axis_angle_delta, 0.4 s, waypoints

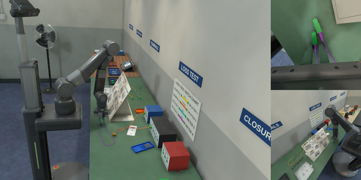R 316 13 15, 0 0 -100, 96 -29 0, 16. Base. Camera 222 -1448 923, 21 90 -39, 98 -21 6

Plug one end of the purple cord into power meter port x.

position: 0.4 1.6 -0.3; rotation: -0.12 0.09 -0.99 0.5
base: 0.0 0.0 0.0
